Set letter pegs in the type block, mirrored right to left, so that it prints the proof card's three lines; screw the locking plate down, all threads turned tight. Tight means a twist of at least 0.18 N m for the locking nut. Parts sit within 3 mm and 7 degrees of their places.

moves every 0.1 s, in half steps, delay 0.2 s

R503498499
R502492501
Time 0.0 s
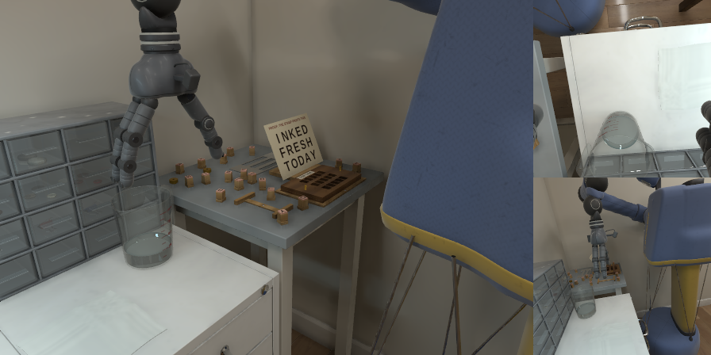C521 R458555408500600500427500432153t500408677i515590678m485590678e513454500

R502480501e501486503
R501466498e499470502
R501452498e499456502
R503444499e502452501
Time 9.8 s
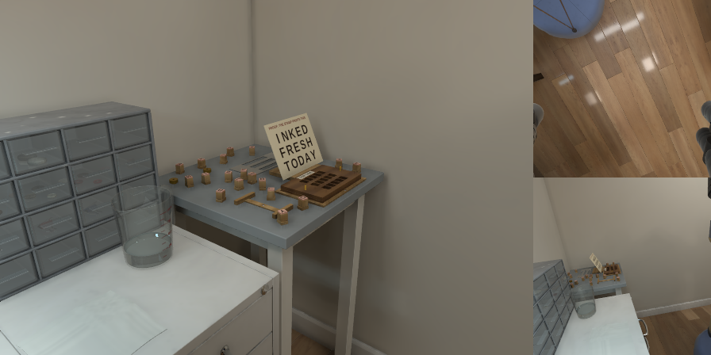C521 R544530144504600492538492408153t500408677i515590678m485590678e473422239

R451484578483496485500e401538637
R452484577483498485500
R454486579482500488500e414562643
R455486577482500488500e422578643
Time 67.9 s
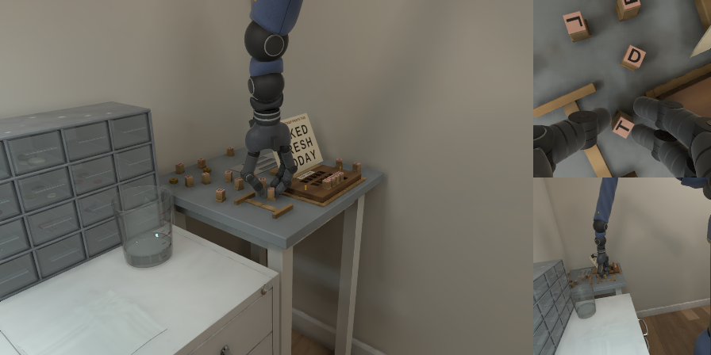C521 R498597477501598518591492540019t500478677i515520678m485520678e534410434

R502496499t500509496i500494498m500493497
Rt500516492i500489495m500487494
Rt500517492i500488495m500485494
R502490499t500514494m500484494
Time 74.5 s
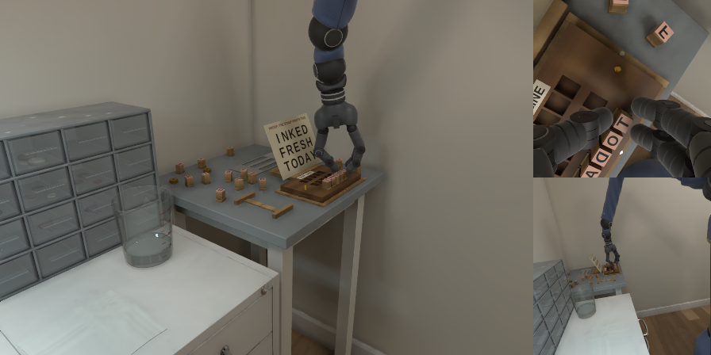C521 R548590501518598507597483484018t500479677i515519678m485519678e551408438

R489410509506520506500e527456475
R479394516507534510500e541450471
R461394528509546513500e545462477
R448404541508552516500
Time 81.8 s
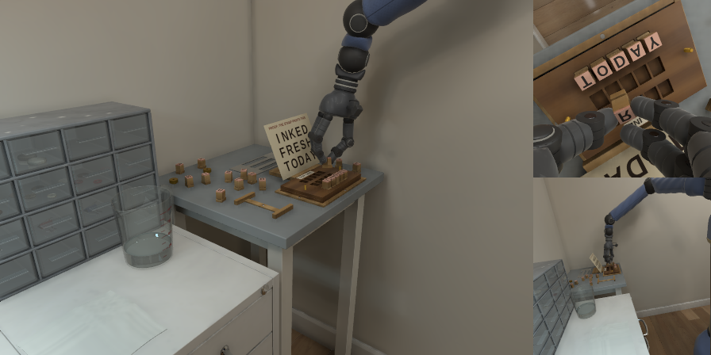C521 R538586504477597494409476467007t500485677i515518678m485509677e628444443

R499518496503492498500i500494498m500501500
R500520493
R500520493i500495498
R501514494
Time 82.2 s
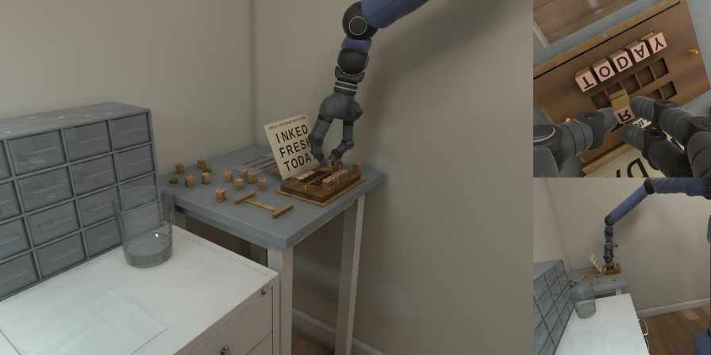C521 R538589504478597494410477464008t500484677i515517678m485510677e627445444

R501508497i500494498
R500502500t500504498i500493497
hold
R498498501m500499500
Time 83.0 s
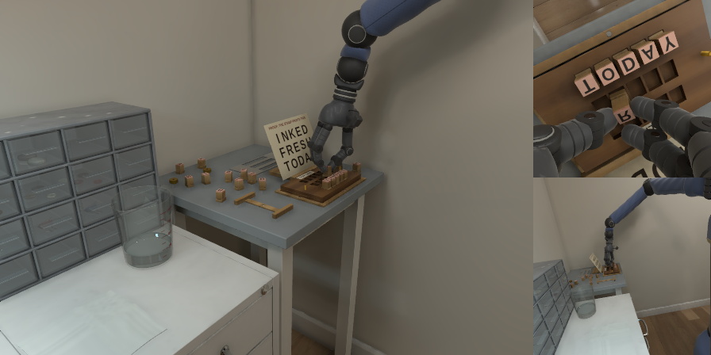C521 R538592505478597494410477463007t500484677i515517678m485510677e626447444

R504500488521500510500t500505498i500492497m500501500e537506483
R501500487522500507500t500503499m500502501e517484486
R501500487520502506500i500493498m500502501e502474492
R499498491513500506500e498484497
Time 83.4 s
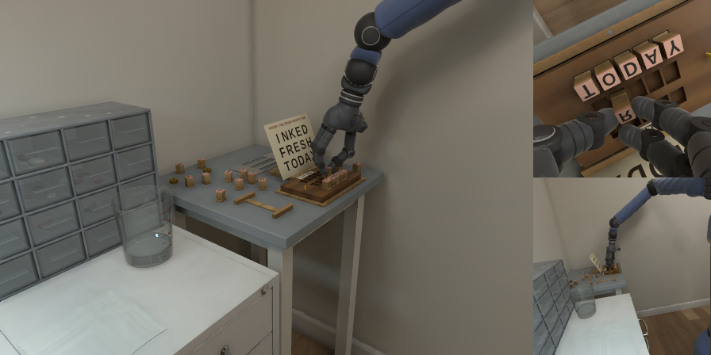C521 R538593503472596506411476461005t500485676i515518679m485508676e635447440

R499496496505500504500
Rt500503499m500501500
Ri500494498m500502500
Rt500502499i500496498m500501500
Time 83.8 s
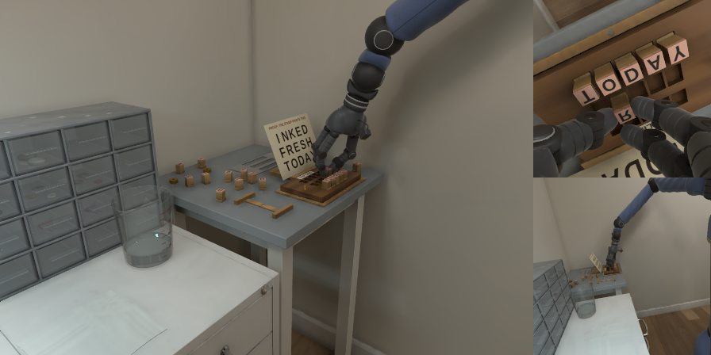C521 R539593502469594516412478459007t500484677i515518679m485509677e636442438

Rt500501500i500498500
Rt500499500i500501500
Rt500498500i500502500m500501500
Rt500497500i500503500m500503500
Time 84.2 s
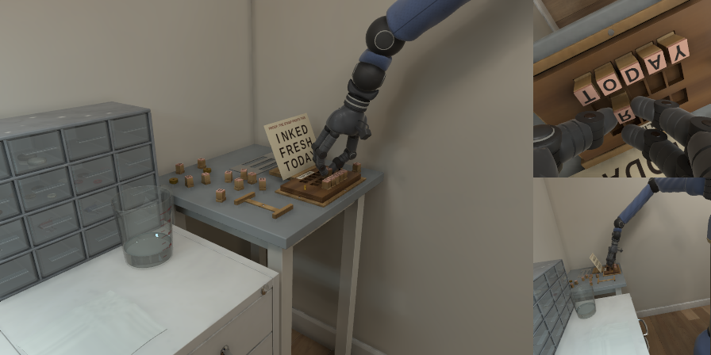C521 R539593502469594516412477459008t500484677i515518679m485510677e637442438

Rt500496500i500504500m500504500
Ri500503500m500505501
Ri500499500m500505501
Ri500498499m500504501
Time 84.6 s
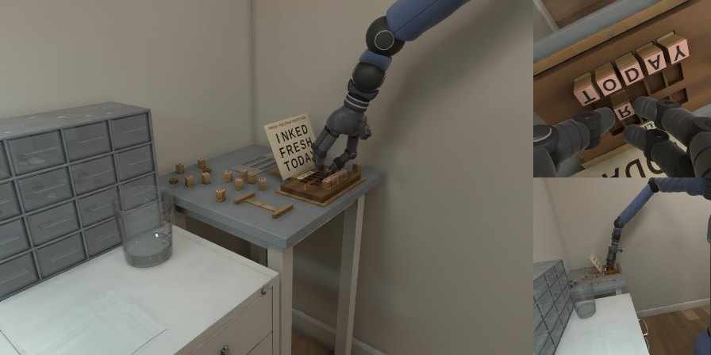C521 R539593502469594516412477459015t500480677i515522679m485513677e637442438

Ri500497499e484498508
Rt500500499m500502500e475488509
R501492497e474484508
R499486498m500501500e474480505
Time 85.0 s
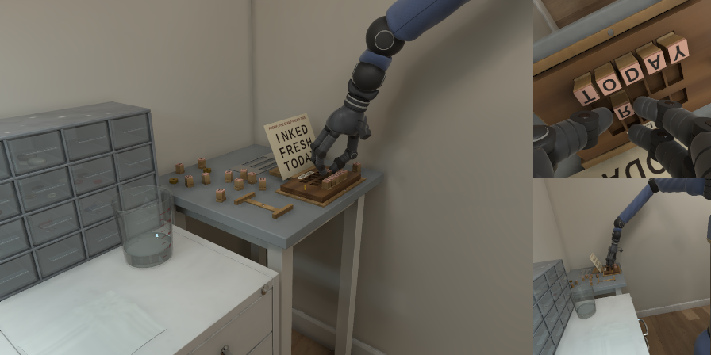C521 R539593502469594515412477459018t500479677i515520678m485518678e636442438

R499478498e476478504
R496472498e471468503
R482466490e457458504
R462466482e438450507
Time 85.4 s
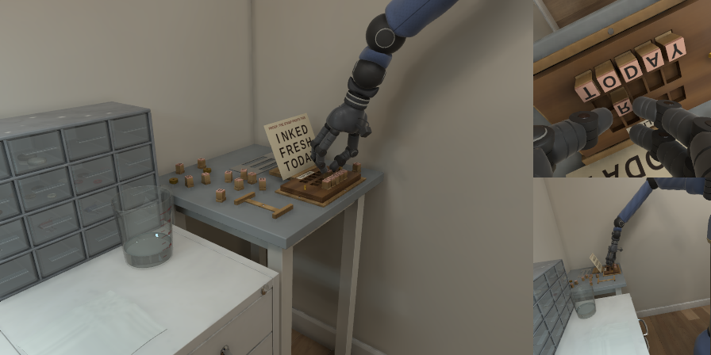C521 R539591503469594516412477459018t500479676i515519678m485519678e632435438

R440474475502498499500e425458514
R425482470502496499500e433482518
R412488465502496499500
R399492459502494499500
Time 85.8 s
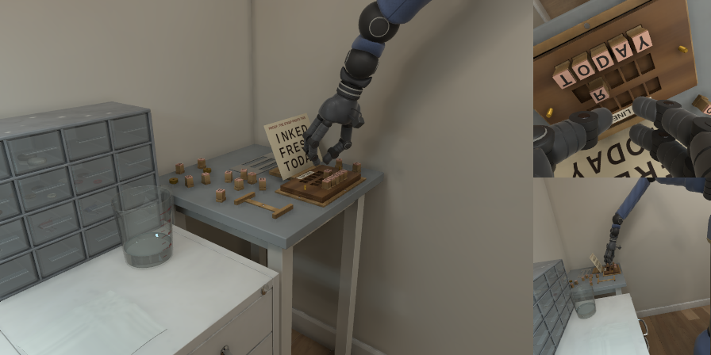C521 R531585500469594516412478458018t500479676i515519678m485519678e621424438

R388498454502492499500
R380500457502492499500
R379500465502492499500
R376500476503492501500
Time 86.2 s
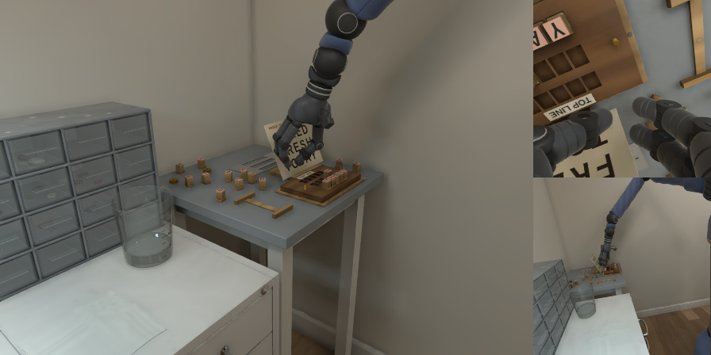C521 R511584491469594515413479454018t500479676i515519678m485519678e608424443

R375502492503492501500e408542532
R377502509503492498500e406548531
R381502531503492498500
R386502549504492499500
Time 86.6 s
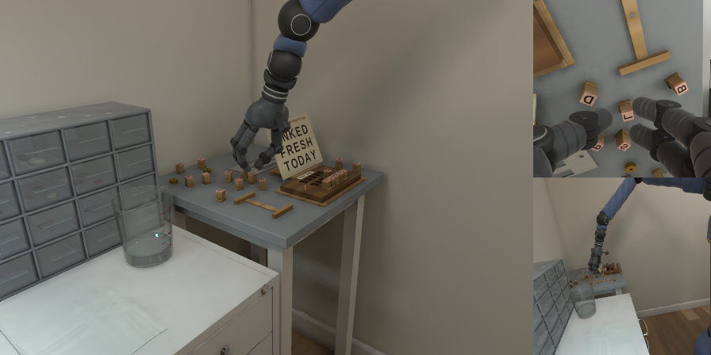C521 R484584487469594515416480449018t500479676i515519678m485519678e590429449

R395502562504492499500
R404498576504492499500
R410498586503492501500
R414502588503492501500
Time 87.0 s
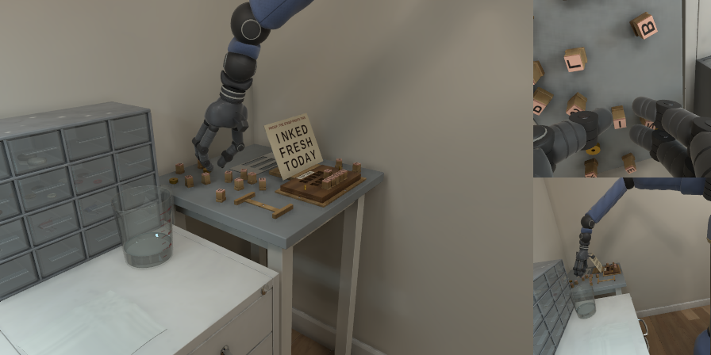C521 R460585496470594514419483444018t500479676i515519678m485519678e570438453

R418504586504494499500
R426504577504496499500
R442506565
R458508549
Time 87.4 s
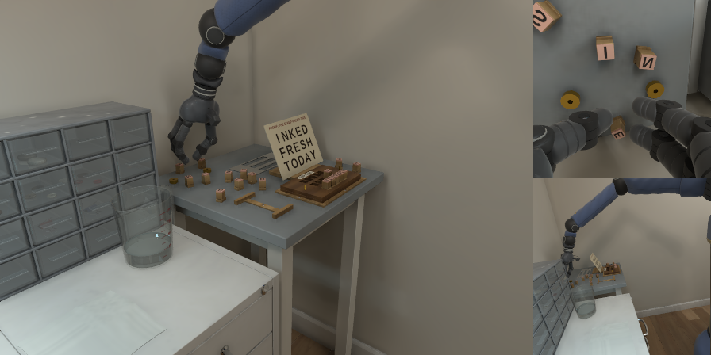C521 R438587517470594513423484439018t500479676i515519678m485519678e547452454

R475508531504500502500
R492502513
R501498502503500501500
hold
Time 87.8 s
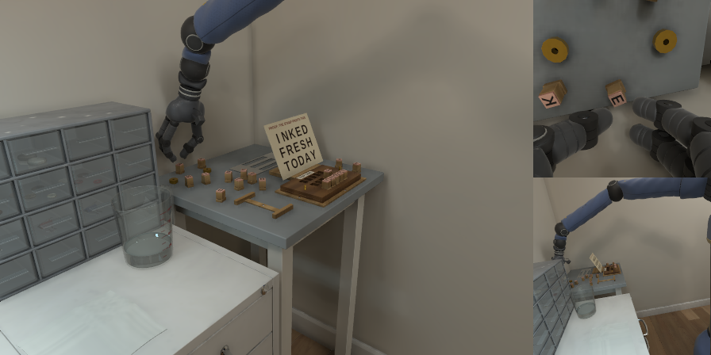C521 R430590526469594514423484438018t500479676i515519678m485519678e539459454

hold
hold
hold
R504494499
hold
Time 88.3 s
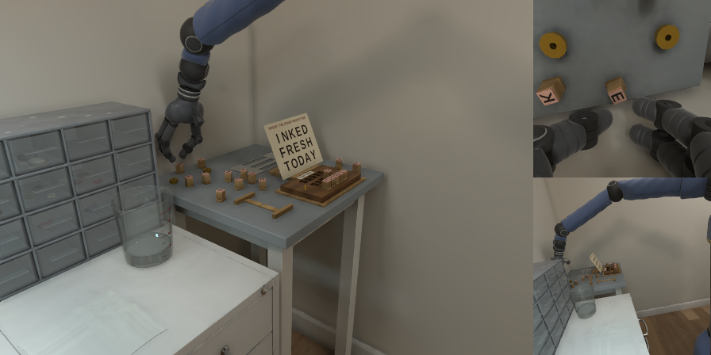C521 R430590526470594514423485438018t500479676i515519678m485519678e539459454

hold
hold
R503506498t500499500i500502500m500502500
R506514498501498502500
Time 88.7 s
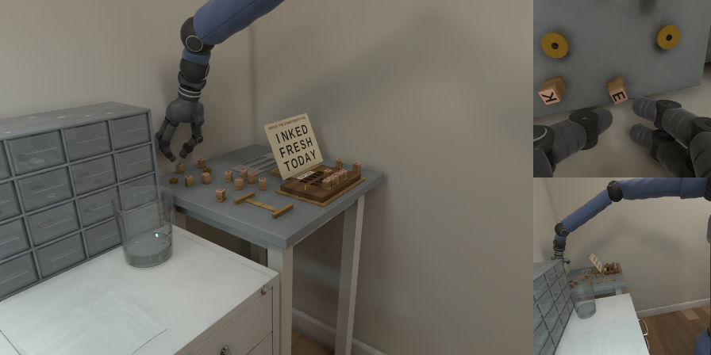C521 R430589526470594515423485438018t500479676i515519678m485519678e539458454

R506520498
R506520498
R505520497
R501514497
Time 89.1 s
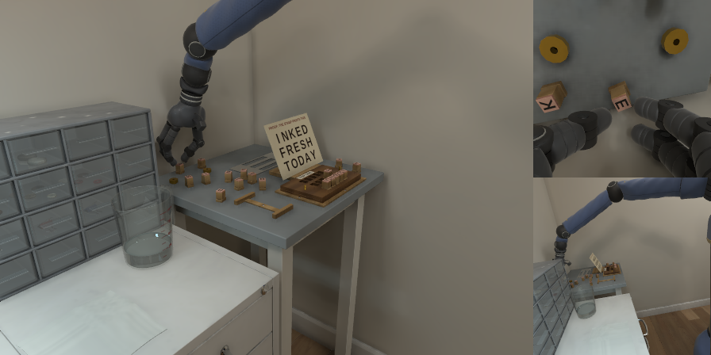C521 R431593526469594515424485437021t500478676i515521678m485520678e539459454

R502506499
R503500498
hold
hold
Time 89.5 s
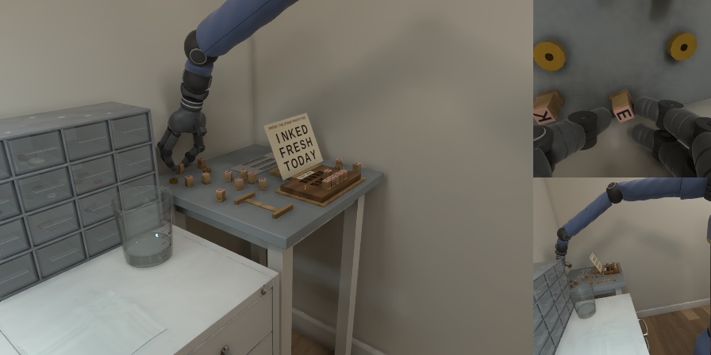C521 R431596526469594515424485437021t500478676i515521678m485521678e538461454

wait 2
Rt500504500i500495500m500496500
hold
Rt500504500i500495500m500496500
Rt500504500i500495500m500496500
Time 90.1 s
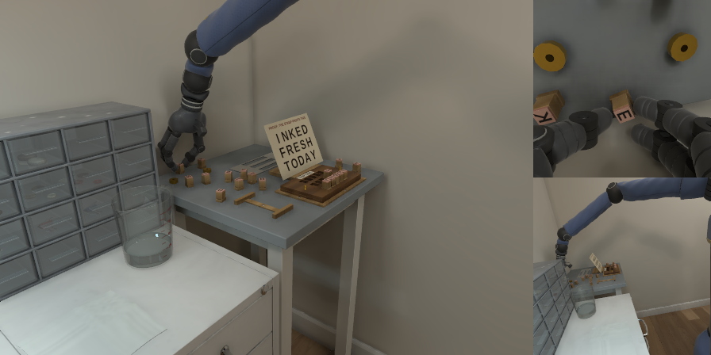C521 R431596526469594515424485437015t500481676i515518678m485518678e538461454

Rt500505498i500496498m500497499
Rt500514494i500489495m500490496
Rt500522489i500482492m500485493
Rt500519490
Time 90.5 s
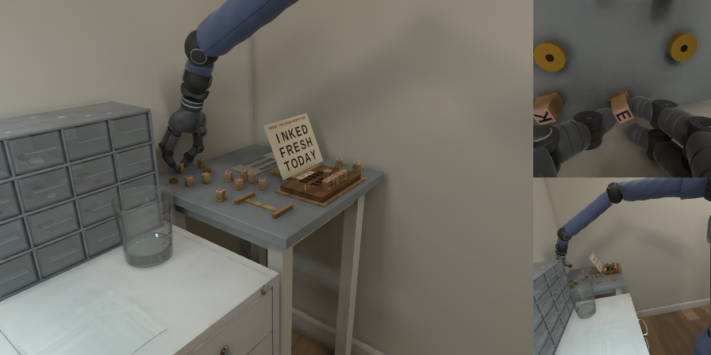C521 R431596526469594515424485437007t500485675i515516678m485513676e538461454

R502492499t500516492i500479491m500492497
R502486499t500514494i500477491m500497500
R508476490t500513495m500499500
R518466476499498498500t500512495i500478491
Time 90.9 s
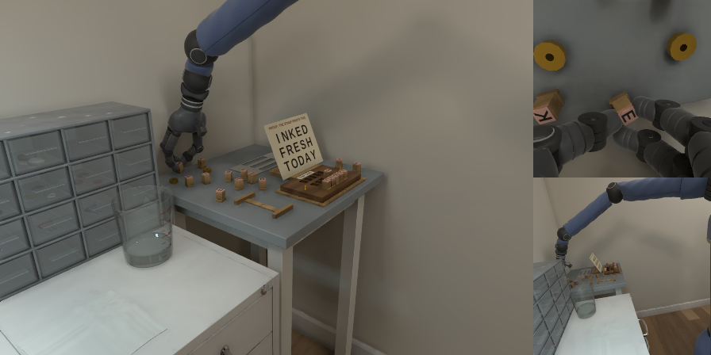C521 R431596526469594515424485437000t500489674i515518678m485502672e538461454

R535460455499492496500t500511495i500482493m500501500
R555462430500482493500t500509496i500483494m500502501e546456501
R570468413498474489500t500508497i500484494m500502501e549452499
R576476404497470488500t500507497i500483493m500502501
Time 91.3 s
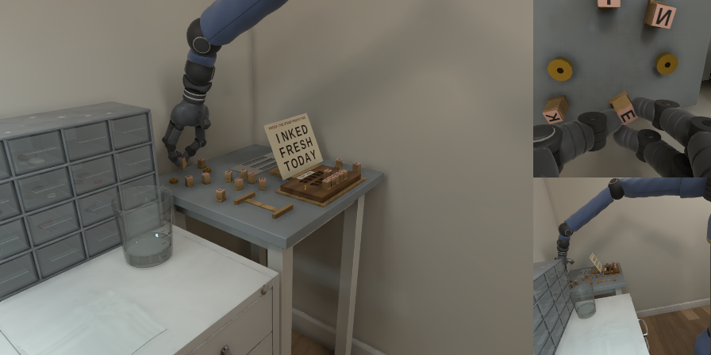C521 R436590520470594514426486434000t500488674i515518679m485503673e543454454

R576482404496464486500t500506498m500502501
R578486408495460484500t500506498m500502501
R584486416492458484500t500506498i500484494m500502501
R592486425492456484500i500485495
